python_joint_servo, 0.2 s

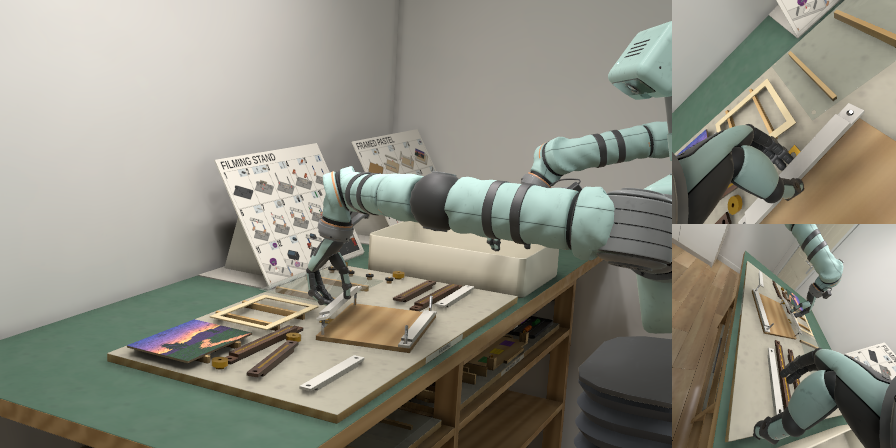R joints 69 103 -60 122 124 -49 -6, 457 -292 131, 0 1 -100, 64 77 0, 60, tips 13 3 105, 17 76 106, 4 76 105. L joints 102 23 -86 38 120 -91 76, 660 65 67, -45 -8 -89, -87 -19 46, 21, tips 13 -23 105, 17 -55 106, 4 -57 105. Torso joints 176. Base. Camera -177 1552 560, 48 -85 -20, -86 -50 4
right.servo_j([1.202, 1.795, -1.050, 2.125, 2.170, -0.859, -0.106])
right.gripper.move(0.060)
right.move_thumb(0.013, 0.003, 0.105)
right.move_index(0.017, 0.076, 0.106)
right.move_middle(0.004, 0.076, 0.105)
left.servo_j([1.785, 0.402, -1.509, 0.663, 2.099, -1.596, 1.320])
left.gripper.move(0.021)
left.move_thumb(0.013, -0.023, 0.105)
left.move_index(0.017, -0.055, 0.106)
left.move_middle(0.004, -0.057, 0.105)
torso.move(0.176)
base.move(0.000, 0.000, 0.000)

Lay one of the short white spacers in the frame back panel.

right.move_index(0.017, 0.075, 0.105)
left.gripper.move(0.011)
left.move_thumb(0.013, -0.027, 0.105)
left.move_index(0.017, -0.050, 0.106)
left.move_middle(0.004, -0.052, 0.105)
